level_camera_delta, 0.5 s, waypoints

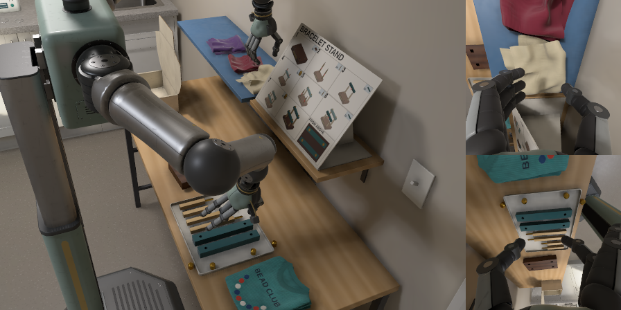R 48 907 886, -11 96 25, -92 -1 -38, 60, tips 0 -40 145, 23 102 130, 0 38 146, -23 103 129. L 141 674 1466, 12 99 6, 92 -14 38, 60, tips 0 40 145, 23 -39 146, 0 -38 147, -23 -38 147. Base. Camera 1113, 2 61 79, 100 -3 0

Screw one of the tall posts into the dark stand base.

R500500500500500500501t500500501i500501499m500500500r500500500 L433502466501515502474t500488499i500511500m500511499r500511500 B500500500
